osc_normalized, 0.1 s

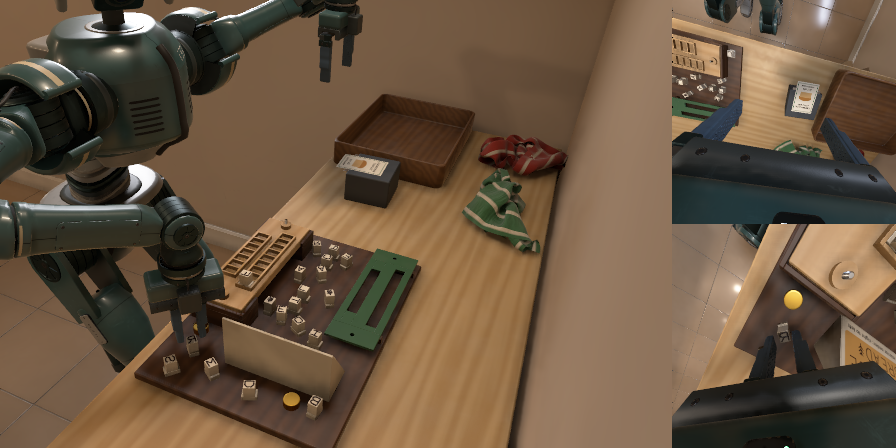R 351 -285 61, 0 0 -100, 70 72 0, 24. L 356 278 335, 0 0 -100, 0 100 0, 110. Base. Camera 781 -811 715, -29 78 -55, 92 38 6

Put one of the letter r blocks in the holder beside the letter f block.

[0.000, -0.001, -0.044, 0.000, 0.000, 0.008, 0.57, 0.000, 0.000, 0.000, 0.000, 0.000, 0.000, -1.00, 0.000, 0.000, 0.000]
